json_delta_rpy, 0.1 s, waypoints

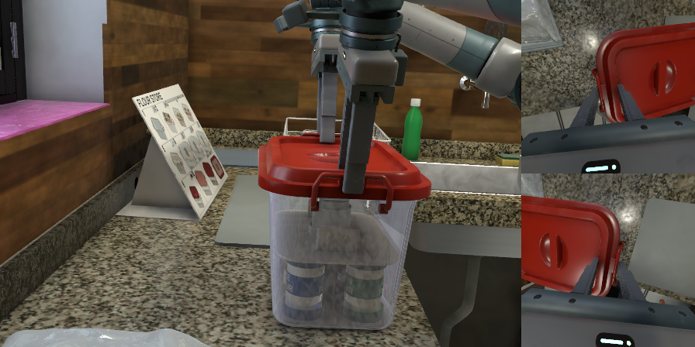R 493 100 233, -5 24 -97, 21 -95 -24, 42. L 434 376 234, 5 -24 -97, 21 -95 24, 42. Base. Camera 405 1085 392, 20 -95 -23, -98 -21 4

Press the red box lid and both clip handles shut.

{"right": {"position": {"x": -0.1, "y": 0.9, "z": -0.4}, "rotation": {"roll": -0.1, "pitch": 0.0, "yaw": -0.4}, "grip": 0.50}, "left": {"position": {"x": -0.5, "y": 0.1, "z": -1.2}, "rotation": {"roll": -0.1, "pitch": -0.1, "yaw": 0.0}, "grip": 0.50}, "base": {"forward": -0.1, "left": 0.4, "turn_left": 0.0}}
